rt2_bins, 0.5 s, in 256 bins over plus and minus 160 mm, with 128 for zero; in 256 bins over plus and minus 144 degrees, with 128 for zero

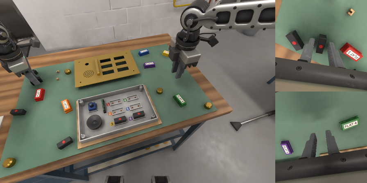R 476 -152 88, 0 0 -100, -95 -30 0, 23. L 488 444 33, 0 0 -100, -79 -62 0, 32. Base. Head 0 53. Camera 114 0 449, 60 0 -80, 0 -100 0

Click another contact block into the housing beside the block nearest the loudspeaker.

0 128 128 128 128 128 128 202 128 127 136 128 128 128 255 128 128 128 128 128
